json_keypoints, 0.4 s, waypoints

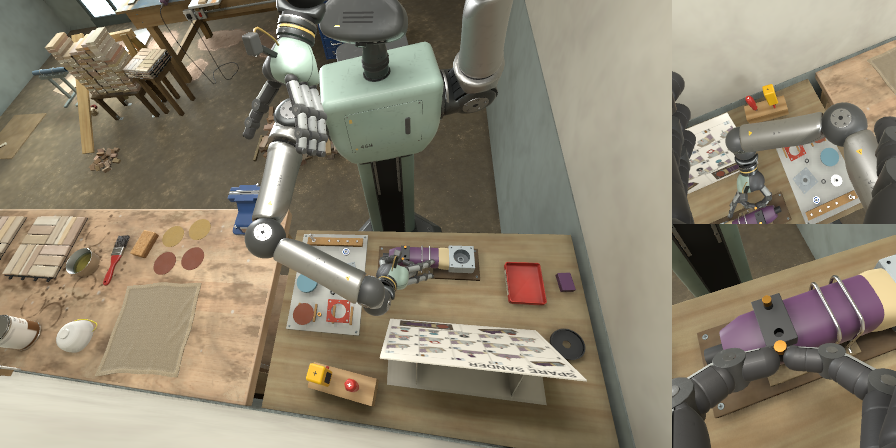R 386 -1 106, -68 39 -62, 47 88 3, 2, tips 0 -12 129, 23 84 142, 0 7 131, -23 90 139. L 388 -188 707, 69 -39 -61, -58 -80 -15, 126, tips 0 76 145, 23 -74 147, 0 -74 147, -23 -74 147. Base. Camera 792 -35 1087, -50 -15 -85, 6 98 -21
{"right": {"points": [468.1, -47.7, 180.8, 381.2, -10.7, 106.0, 391.4, 8.4, 106.7], "thumb": [0.0, -12.0, 129.0], "index": [23.0, 84.4, 142.2], "middle": [0.0, 7.4, 130.8], "ring": [-23.0, 90.3, 139.1]}, "left": {"points": [304.8, -142.0, 780.3, 345.6, -246.7, 696.1, 430.3, -129.7, 718.4], "thumb": [0.0, 75.7, 144.9], "index": [23.0, -74.0, 146.6], "middle": [0.0, -74.0, 146.6], "ring": [-23.0, -74.0, 146.5]}, "base": [0.0, 0.0, 0.000]}

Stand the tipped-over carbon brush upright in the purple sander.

{"right": {"points": [464.7, -42.1, 177.2, 375.5, -6.7, 104.5, 384.3, 11.2, 105.1], "thumb": [0.0, -9.0, 127.4], "index": [23.0, 84.1, 142.4], "middle": [0.0, 2.5, 127.7], "ring": [-23.0, 91.0, 138.9]}, "left": {"points": [305.1, -141.4, 780.4, 346.0, -246.1, 696.1, 430.6, -129.1, 718.4]}, "base": [0.0, -0.1, 0.000]}
